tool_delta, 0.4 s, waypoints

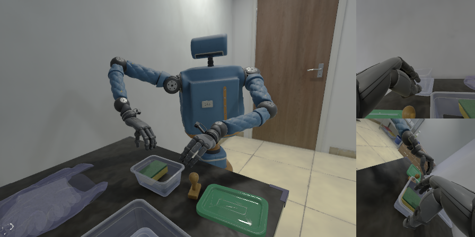R -177 305 674, 3 98 -20, 80 -14 -58, 82, tips 17 -3 123, 28 96 124, 6 96 124, -17 97 121. L -3 299 515, -71 59 -39, 8 62 78, 5, tips 17 -35 124, 24 -57 125, 6 -56 125, -13 -53 121. Camera 442, -2 28 96, 100 9 0

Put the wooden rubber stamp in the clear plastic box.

R500500500t500500500i500500501m500500500r500499500 L493504499497500495526t500514500i502484500m500485500r498482500
